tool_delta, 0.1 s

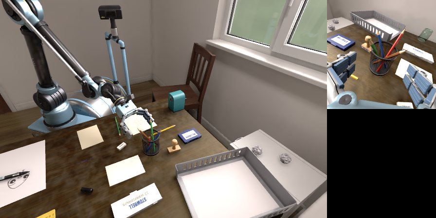R -98 556 591, 64 47 -60, -68 -1 -73, 120. Camera 647, 0 59 81, 100 -1 0

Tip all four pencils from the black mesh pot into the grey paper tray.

R501501532500500500500
